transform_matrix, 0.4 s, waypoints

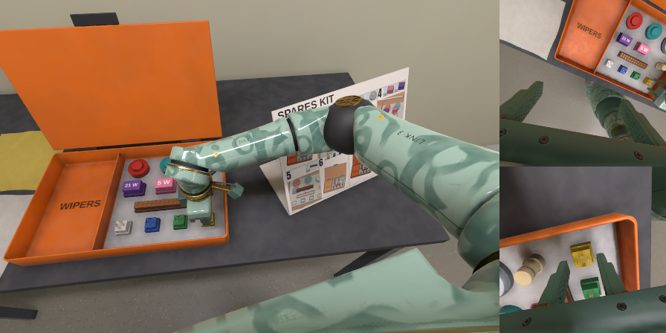R 394 12 58, 0 1 -100, -98 19 0, 40. L 438 364 401, 0 0 -100, 0 -100 0, 110. Base. Head -17 54. Camera 118 -21 619, 56 -17 -81, -29 -96 0
right matrix: -0.186 -0.982 0.005 0.394 -0.982 0.186 0.005 0.012 -0.006 -0.004 -1.000 0.058; gripper: 0.040
left matrix: 1.000 0.001 -0.001 0.438 0.001 -1.000 -0.001 0.364 -0.001 0.001 -1.000 0.401; gripper: 0.110
base: 0.000 0.000 0.000
head: -0.299 0.950

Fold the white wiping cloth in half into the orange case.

right matrix: -0.037 -0.999 0.005 0.386 -0.999 0.037 0.004 0.003 -0.004 -0.004 -1.000 0.099
left matrix: 1.000 0.001 0.000 0.438 0.001 -1.000 0.000 0.364 0.000 0.000 -1.000 0.401
head: -0.296 0.950
